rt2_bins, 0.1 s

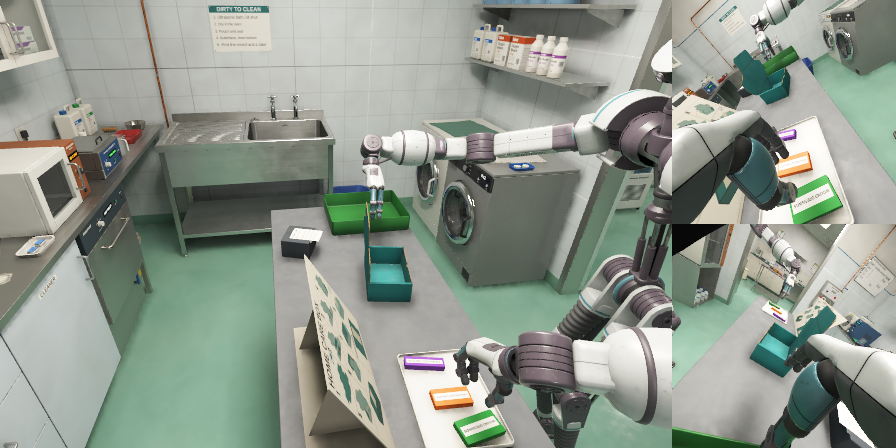R 782 -299 146, -1 15 -99, -5 99 15, 119, tips 22 -14 152, 30 129 154, 6 130 155. L 553 486 123, 0 -1 -100, -45 89 -1, 42, tips 21 -27 153, 30 -89 155, 6 -89 154. Base. Camera 823 1061 843, 7 -87 -50, -100 -9 1

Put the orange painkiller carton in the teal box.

0 128 128 129 128 128 128 0 128 128 128 128 128 128 128 128 128 129 127 128 128 128 127 165 128 128 128 128 128 128 128 128 128 128 128 128
